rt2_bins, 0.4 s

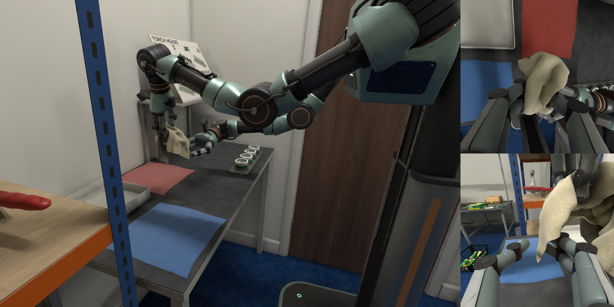R 585 54 931, 16 98 -12, 99 -16 0, 21, tips 0 -21 145, 12 18 146, -12 17 147. L 648 73 998, 7 -31 -95, -10 -95 30, 0, tips 0 9 146, 12 -7 148, -12 -6 147. Base. Camera 237 770 1216, 26 -90 -34, -96 -28 3

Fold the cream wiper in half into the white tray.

0 128 128 128 128 128 128 238 128 132 128 128 123 128 128 124 128 128 128 128 128 128 128 255 128 128 128 128 128 128 128 128 128 128 128 128
